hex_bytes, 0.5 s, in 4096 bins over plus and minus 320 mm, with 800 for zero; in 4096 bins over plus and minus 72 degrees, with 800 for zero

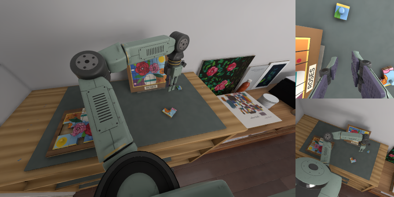R 131 390 466, 0 100 -1, 48 -1 -88, 28. Base. Camera 466, 0 73 68, 100 0 0

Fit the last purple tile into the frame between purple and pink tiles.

A397E18268027F77EFC3A800800800
